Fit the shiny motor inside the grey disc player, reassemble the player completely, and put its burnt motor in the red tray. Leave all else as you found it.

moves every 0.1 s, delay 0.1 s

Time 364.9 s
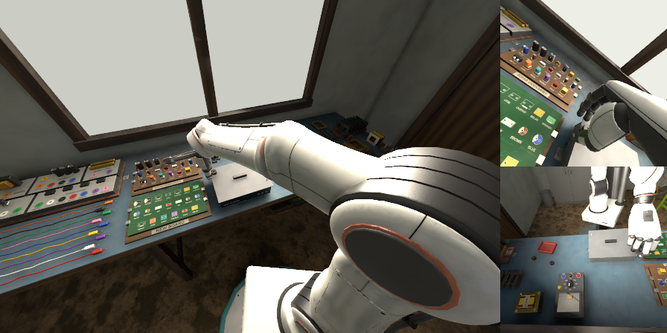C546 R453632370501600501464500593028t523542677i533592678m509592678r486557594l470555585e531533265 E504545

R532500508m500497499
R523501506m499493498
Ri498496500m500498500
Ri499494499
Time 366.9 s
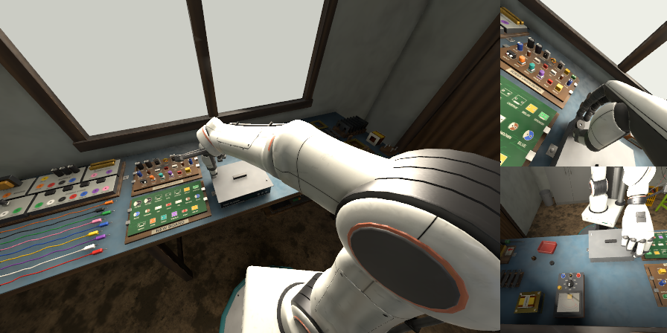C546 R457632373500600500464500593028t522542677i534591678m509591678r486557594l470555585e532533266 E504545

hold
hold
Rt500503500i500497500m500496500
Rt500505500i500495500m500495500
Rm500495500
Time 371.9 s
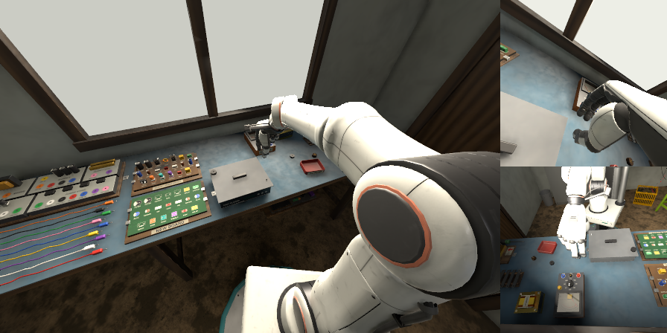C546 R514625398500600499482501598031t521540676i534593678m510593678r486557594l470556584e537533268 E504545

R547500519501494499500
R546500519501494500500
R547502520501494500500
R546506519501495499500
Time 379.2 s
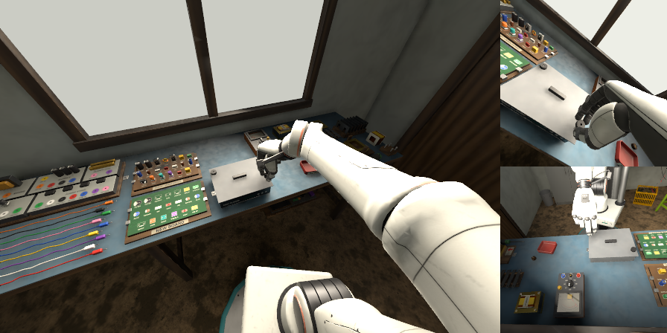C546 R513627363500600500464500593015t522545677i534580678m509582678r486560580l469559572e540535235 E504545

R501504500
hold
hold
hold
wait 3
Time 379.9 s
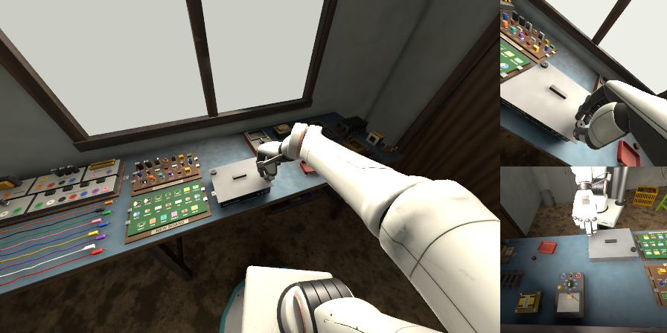C546 R513629362500600500464500593015t522545677i534580678m509582678r486560580l469559572e540535235 E504545

R501500501t500512497r499501499
hold
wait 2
R500500499
R500501499
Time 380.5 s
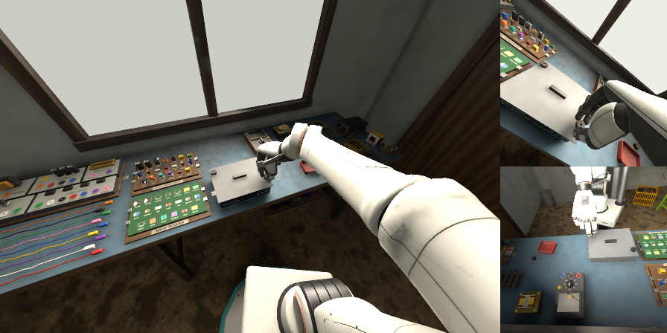C546 R513629363500600500464500593015t522545677i534580678m509582678r485560579l469559572e540535236 E504545

R500502499
R501502500
R501502500
R500503500
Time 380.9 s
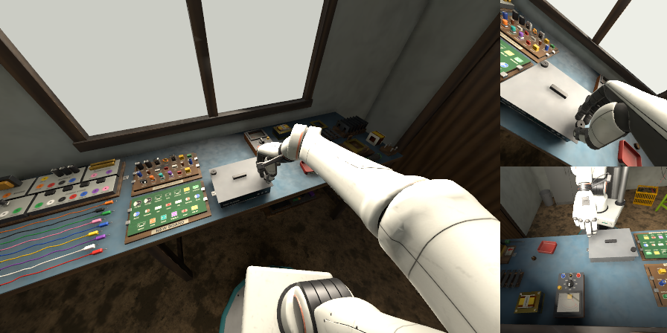C546 R513630363500600500463500593015t522545677i534580678m509582678r485560579l469559572e540535236 E504545

R500503499
R501499500
hold
hold
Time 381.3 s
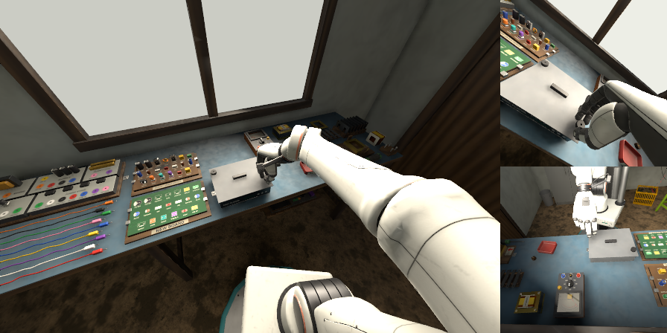C546 R513630363500600500463500593015t522545677i534580678m508582678r485560579l469559572e540535236 E504545

R500499500
hold
hold
hold
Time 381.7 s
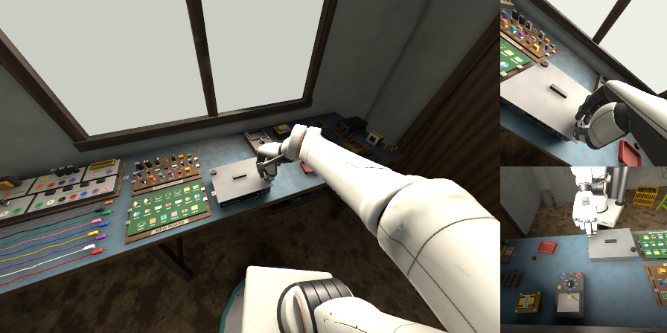C546 R513630363500600500464500593015t522545677i534580678m508582678r485560579l469559572e540535236 E504545

R500500501
hold
R499501500
hold
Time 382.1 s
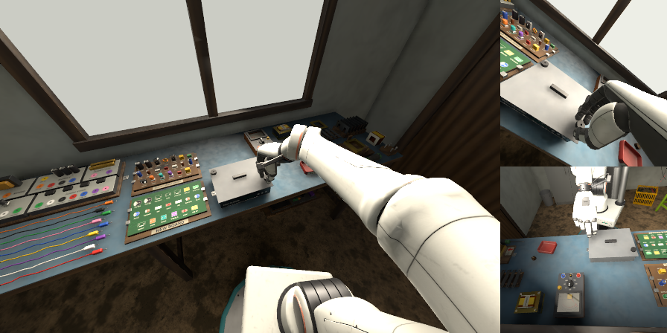C546 R513630363500600500464500593015t522544677i534580678m508582678r485560579l469559572e540535236 E504545

R501501499
hold
R501500499
R502500499
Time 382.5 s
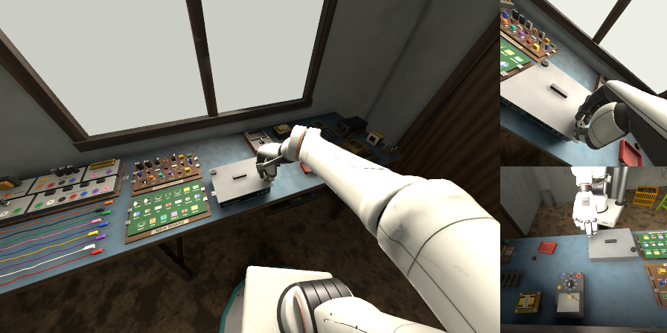C546 R513631362500600500464500593015t522545677i534580678m508582678r485560579l469559572e540535236 E504545

R502501500
R501501501
R501501502t499512497m500492497
R500500502
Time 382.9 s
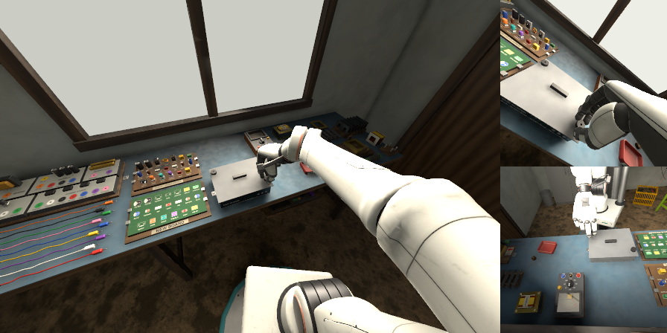C546 R514631363500600500464500593015t522544677i534580678m508582678r485560579l469559572e540535236 E504545

R499500501
R499500501
R499500500
R499500499
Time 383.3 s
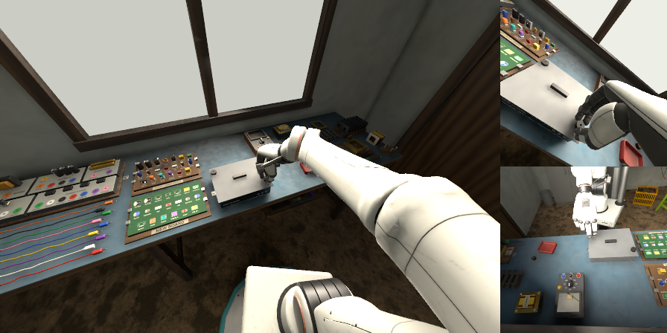C546 R513631363500600500464500593015t522543678i534579678m509580678r485560579l469559572e540535237 E504545

R500500498
R500501498
R501501499
R501501500
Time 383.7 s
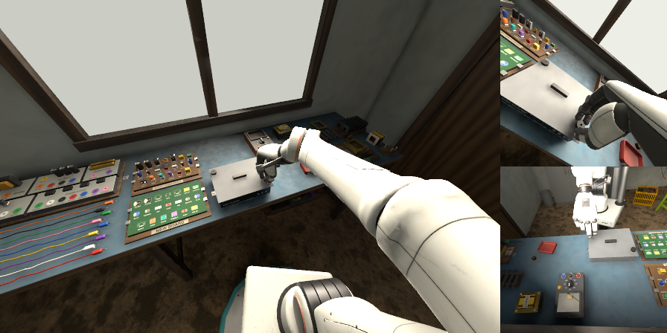C546 R513631362500600500463500593015t521544677i534579678m509581678r485560579l469559572e540535236 E504545

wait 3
Rt499508498i499498499m500496498
Rt500501500i500499500m500499500l500500501
Rt500499500i500501500m500501500l500500501
Rt500499500i500501500m500501500l501500500
Rt500498500i500502500m500502500l501500500
Rt500498500i500503500m500503500
Rt500494499i500511500m500510500r500498503l501498503
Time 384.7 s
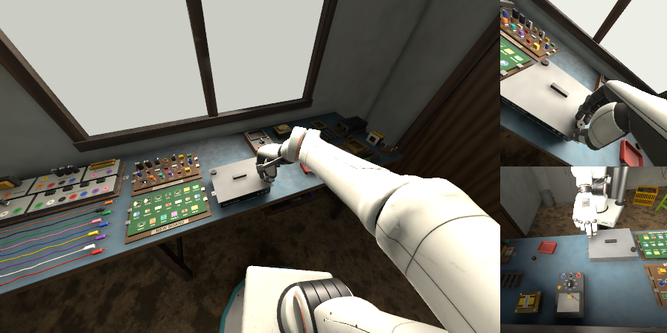C546 R513632363500600500464500593019t522542678i534581678m509582678r485561579l469559572e540535236 E504545

Rt500498499r500499505l501497504
Rt500501499i500507500m500506500r501496507l501498508
Rr500498508l501499507
R502500501r500500506l501499504
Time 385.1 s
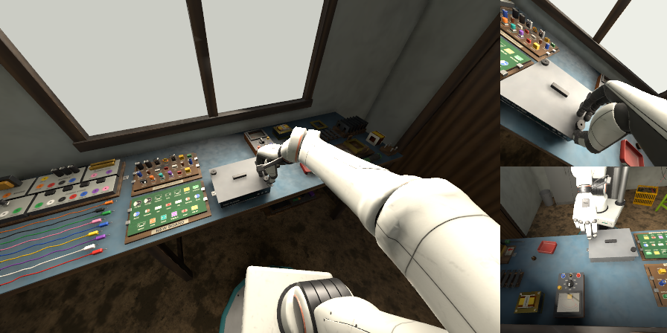C546 R513632363500600500464500593032t522538677i534592678m509592678r486558585l469556577e540535236 E504545

R506500504t500501500r500501505l500500502
R503501506r500500503l500500503
R486501504r500500503
R476500498t500501500r500500502l501500502
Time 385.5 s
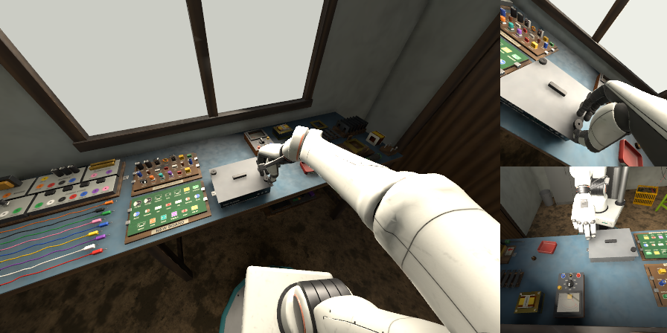C546 R514632364500600500464500593030t522540677i534592678m509592678r486557592l469556582e539534238 E504545

R481500488t503506499r500500501
R494500483t503507499
R508499483
R519499490t500501500
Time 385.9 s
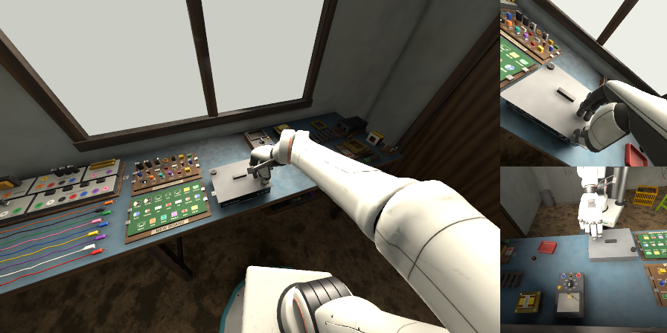C546 R508632360500600500464500593029t521542676i534592678m509592678r486557594l470556584e542535235 E504545

R529500502t500499500
R532501512m499494498
R522501517m499491497
R508501518i498493499m500497500
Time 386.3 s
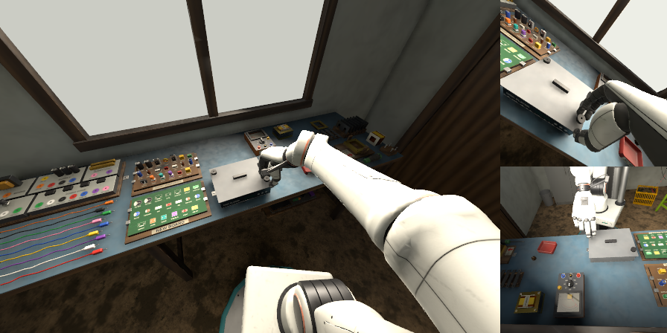C546 R517632360499600501463499593032t522542676i536598679m509593678r486557594l470556584e539535233 E504545

R494500517i498494499m500500501
R482500510i499499500
R472499498i500501500m500501500
R470499487
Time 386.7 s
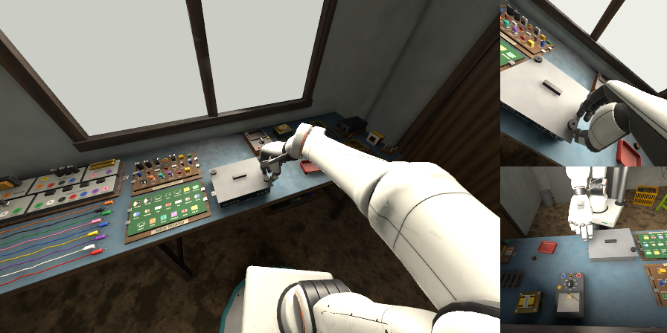C546 R516632367500600499463501593029t520541676i533590678m509591678r486557594l470556584e539534241 E504545

R478500480501501501500t510506500
R492499481t508510499
R507499483t503504500
R519500490t499501500
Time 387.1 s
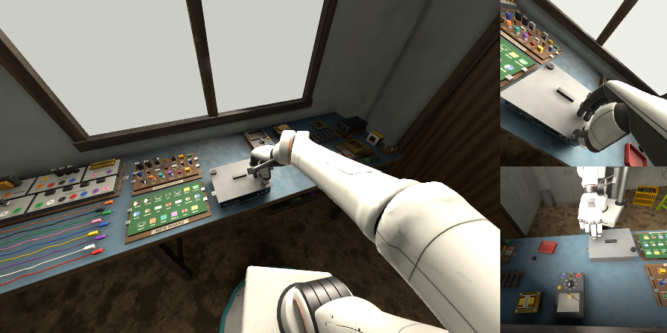C546 R508632360500600501464500593029t522541676i533592678m509592678r486557594l470556584e542535235 E504545

R529500502t498499500
R532501512m500494498
R522501517m500491497
R509501519i499493499m500497499
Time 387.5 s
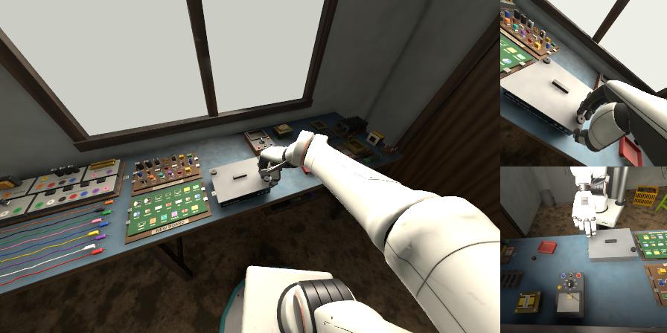C546 R517632360499600501464499593032t522542676i535597679m509593678r486557594l470556584e539536233 E504545

R494500517i499495499m500500501
R482500509i500499500m500501501
R472500497
R470499487t502501500i500501500
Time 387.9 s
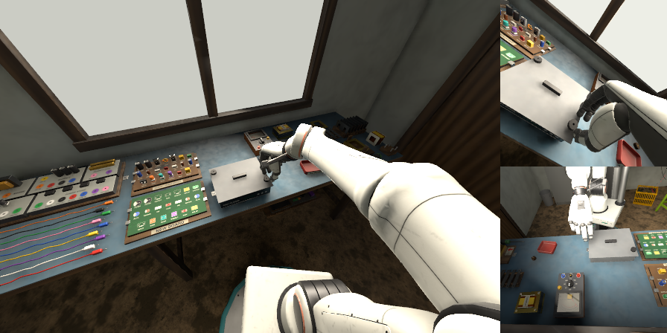C546 R516632367500600500464500593029t519540676i533590678m509591678r486557594l470556584e539534241 E504545

R478500481t510506500
R492500481t510510499
R507500483t503503500
R519499490t500501500
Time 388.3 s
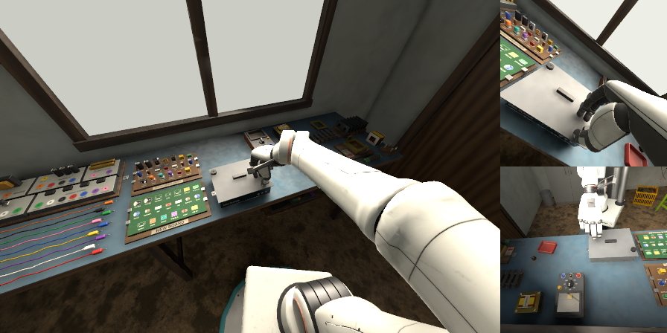C546 R508632360500600501464500593028t522542676i533591678m509591678r486557594l470556584e542535235 E504545

R529499502t498499500
R532501512
R522501517m499491497
R509501518i499494499m499498499
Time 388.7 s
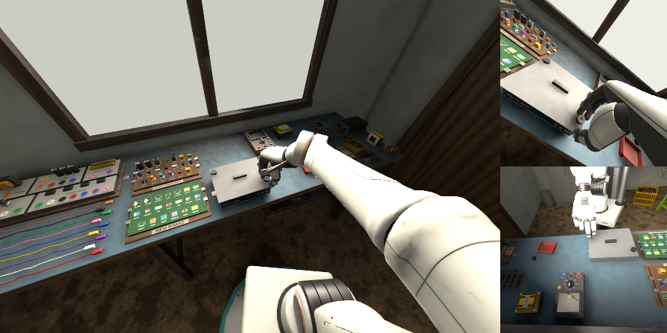C546 R517632360499600501464499593032t522542676i535597679m509593679r486557594l470556584e539535233 E504545

R494500516i499495499
R482500510i500499500m500501500
R472499498
R470499487
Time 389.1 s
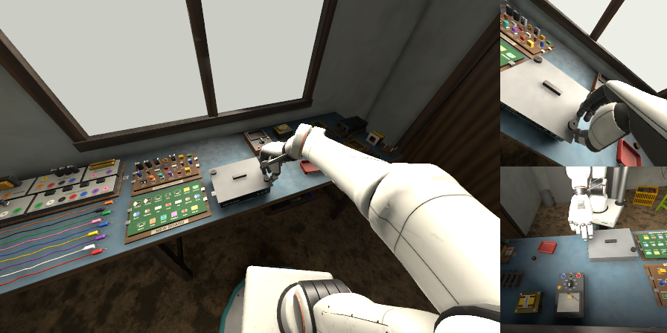C546 R516632367500600500464500593029t520540677i533590678m508591678r486557594l470556584e539534241 E504545

R478500481t510507500i500501500
R493500481t508510499
R508500483t502503499
R519499490
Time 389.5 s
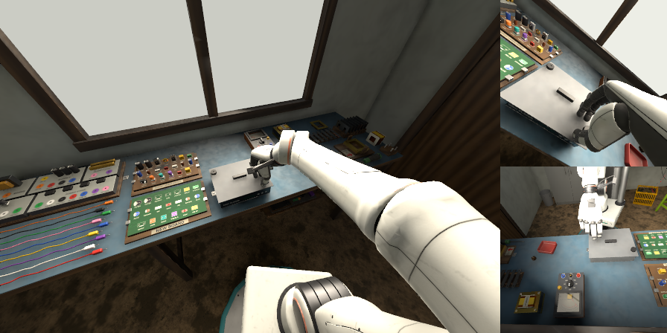C546 R508632360500600501464500593028t522542677i534591678m509591678r486557594l470556584e542535235 E504545

R529499502t499499500
R531501508t499499501
R519501505m499491498
Ri498492499m500497499
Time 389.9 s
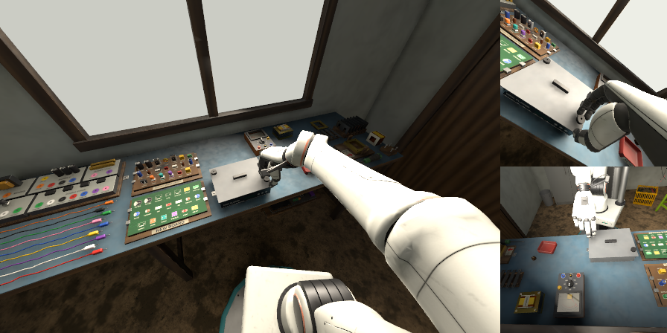C546 R517632360499600501464499593032t522542676i535598679m509593678r486557594l470556584e539536232 E504545

R503501499i498490498m500500501
Ri498488498m500501501
R502501499i498487497m500501500
R504501506i498486497
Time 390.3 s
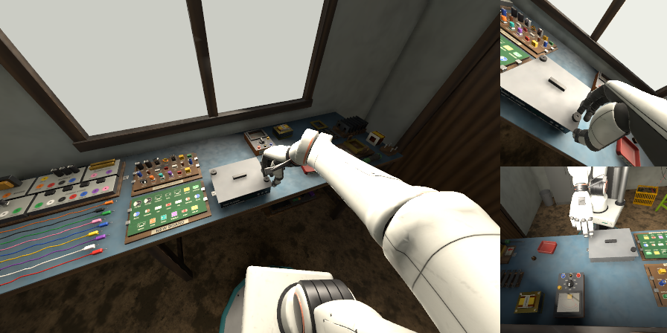C546 R519632361499600501464499593032t522542677i534599679m509591678r486557594l470556584e538535233 E504545

R505502514i498485497
R498501516i499488497
R487499513i500496499
R475499503i501505501
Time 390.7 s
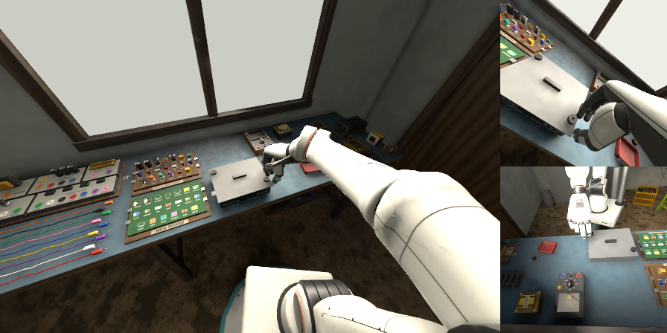C546 R519632365500600500464500593025t522542677i533584676m509591678r486557594l470556584e538534239 E504545

R468500491i501508502
R474500482
R486500480t510511499
R502500482t505507498
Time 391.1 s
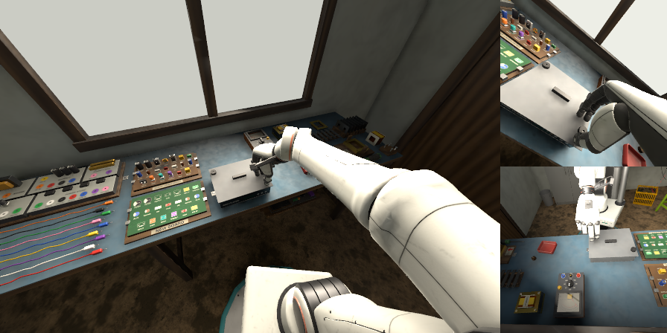C546 R508632363501600500464500593032t519538677i534590678m509591678r486557594l470556584e541534238 E504545

R514500487t502502499
R525500498t499499500
R533500508
R527501515t498498500m499492498
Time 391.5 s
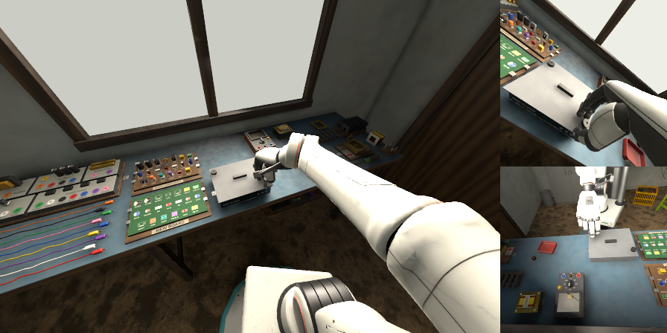C546 R513632358500600501464499593030t523543676i534591678m510599680r486557594l470556584e541536231 E504545

R515501519t499499500m500495499
R500501518i498494499m500499500
R487499514i499498500m500501500
R476499502i500500501
